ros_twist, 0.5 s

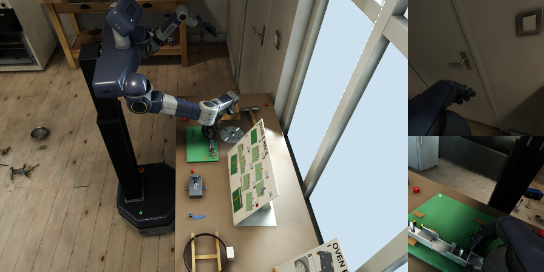R 414 -105 881, -5 -35 -93, -100 3 4, 21, tips 15 26 124, 24 62 124, 7 61 125, -10 43 56, -22 41 51. L 487 421 1173, 28 -21 -93, -82 -56 -12, 96, tips 15 12 123, 21 -106 124, 4 -106 125, -13 -107 122, -28 -104 102. Base. Camera 218 -1193 2077, 10 67 -74, 99 -14 0

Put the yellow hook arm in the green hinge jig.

right_twist: {linear: {x: 0.000, y: 0.000, z: 0.000}, angular: {x: 0.00, y: 0.00, z: 0.00}}
right_gripper: {position: 0.027}
right_thumb: {thumb_x: 0.000, thumb_y: 0.003, thumb_z: 0.000}
right_index: {index_x: 0.000, index_y: 0.007, index_z: 0.001}
right_middle: {middle_x: 0.000, middle_y: 0.010, middle_z: 0.000}
right_ring: {ring_x: 0.002, ring_y: -0.005, ring_z: 0.014}
right_little: {little_x: 0.001, little_y: -0.004, little_z: 0.010}
left_twist: {linear: {x: 0.000, y: 0.000, z: 0.000}, angular: {x: 0.00, y: 0.00, z: 0.00}}
left_gripper: {position: 0.096}
left_thumb: {thumb_x: 0.000, thumb_y: 0.000, thumb_z: 0.000}
left_index: {index_x: 0.000, index_y: 0.000, index_z: 0.000}
left_middle: {middle_x: 0.000, middle_y: 0.000, middle_z: 0.000}
left_ring: {ring_x: 0.000, ring_y: 0.000, ring_z: 0.000}
left_little: {little_x: 0.000, little_y: 0.000, little_z: 0.000}
cmd_vel: {linear: {x: 0.000, y: 0.000}, angular: {z: 0.000}}
